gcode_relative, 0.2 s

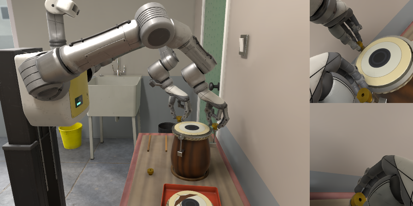R 695 -17 238, 0 1 -100, 84 -54 0, 23, tips 15 31 134, 25 69 135, 7 71 135, -11 46 63. L 548 71 236, 0 1 -100, -96 29 0, 22, tips 16 -32 134, 25 -71 135, 7 -69 135, -11 -44 66. Base. Camera 481 -928 595, -4 96 -28, 100 4 -1

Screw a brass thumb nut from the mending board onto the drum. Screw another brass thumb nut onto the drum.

T1 G91 G1 X-0.2 Y0.2 Z-0.5 A-0.2 B-0.1 C-13.3 S7.4
T1 M100 (index) -0.1 1.5 0.0
T2 G91 G1 X0.1 Y-0.1 Z0.5 A0.0 B0.0 C-13.1 S6.8
T2 M100 (thumb) 0.0 -1.1 -0.5
